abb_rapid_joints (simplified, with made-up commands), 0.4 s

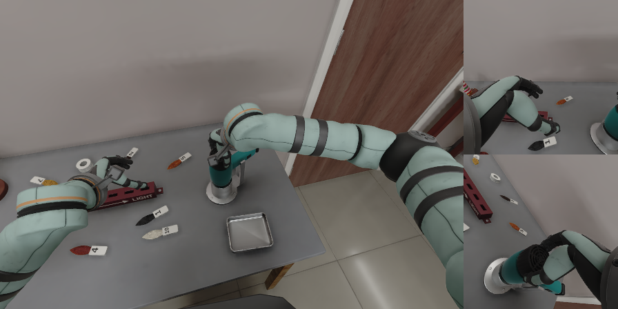R joints 65 41 -62 107 66 -88 83, 502 -50 182, 0 -1 -100, 94 35 -1, 52, tips 13 8 105, 18 72 105, 3 72 105. L joints 21 39 -24 138 46 -105 130, 442 152 227, 34 -54 -77, -84 -54 0, 64, tips 12 -1 104, 18 -78 105, 3 -78 105. Torso joints 280. Base. Camera 119 -13 644, 64 -11 -76, -16 -99 1
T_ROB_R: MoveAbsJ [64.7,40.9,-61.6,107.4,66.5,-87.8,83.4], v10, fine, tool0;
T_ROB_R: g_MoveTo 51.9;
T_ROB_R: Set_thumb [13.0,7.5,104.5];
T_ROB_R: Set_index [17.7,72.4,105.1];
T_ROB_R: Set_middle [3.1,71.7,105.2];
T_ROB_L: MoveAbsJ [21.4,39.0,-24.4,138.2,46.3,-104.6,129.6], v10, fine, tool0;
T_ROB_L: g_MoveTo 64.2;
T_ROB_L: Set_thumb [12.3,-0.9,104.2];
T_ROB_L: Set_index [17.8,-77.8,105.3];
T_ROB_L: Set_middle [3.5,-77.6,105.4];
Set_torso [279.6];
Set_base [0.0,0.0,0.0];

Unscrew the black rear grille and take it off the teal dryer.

T_ROB_R: MoveAbsJ [65.2,44.3,-59.0,94.6,98.9,-65.7,4.3], v150, fine, tool0;
T_ROB_R: g_MoveTo 37.0;
T_ROB_R: Set_thumb [13.3,26.7,102.4];
T_ROB_R: Set_index [17.5,57.5,104.2];
T_ROB_R: Set_middle [3.3,63.8,104.3];
T_ROB_L: MoveAbsJ [21.5,39.0,-24.4,138.1,46.2,-104.6,129.6], v10, fine, tool0;
T_ROB_L: g_MoveTo 64.5;
T_ROB_L: Set_thumb [12.4,-0.3,104.7];
T_ROB_L: Set_index [17.7,-77.5,105.7];
T_ROB_L: Set_middle [3.5,-77.5,105.3];
